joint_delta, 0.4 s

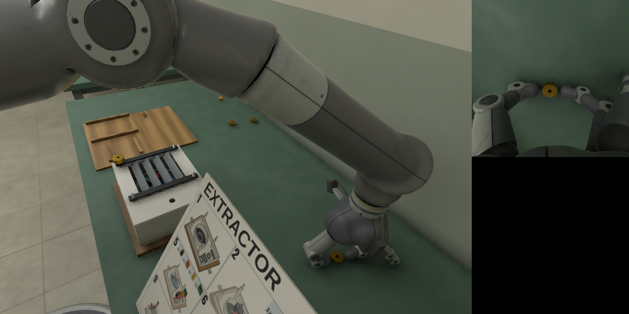R joints 19 70 -13 54 -4 68 -26, 719 -306 -4, 0 0 -100, 92 -40 0, 37, tips 0 -31 158, 30 125 157, 0 29 160, -30 123 159. Torso joints 824. Base. Camera 344 -406 511, 48 62 -63, 81 -58 5

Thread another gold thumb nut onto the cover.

R500500500500500500500486t500506500i500500500m500492500r500502498 B500500500
